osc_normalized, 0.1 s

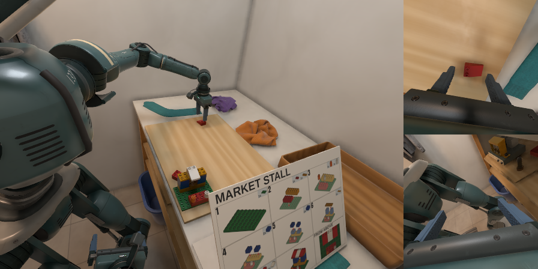R 191 -40 781, -48 77 -42, 87 36 -35, 110. L 377 589 870, 2 1 -100, -54 84 -1, 66. Base. Camera 413 -305 1361, -2 82 -57, 99 8 8

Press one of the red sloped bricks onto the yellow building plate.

[0.000, 0.000, 0.000, 0.000, 0.000, 0.000, -1.00, 0.002, 0.012, -0.002, -0.004, 0.004, 0.023, -0.19, 0.000, 0.000, 0.000]
